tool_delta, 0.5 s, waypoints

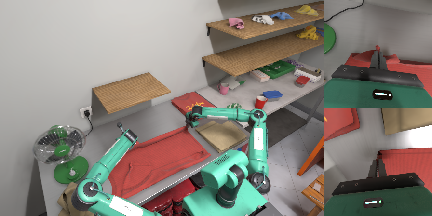R 202 1048 1140, -19 92 35, 44 40 -81, 6. L -238 955 895, -32 75 59, 88 0 47, 3. Base. Camera 1974, 0 61 79, 100 -1 0

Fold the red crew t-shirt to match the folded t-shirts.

R501515495507500500501 L459501471500504500498 B500500500
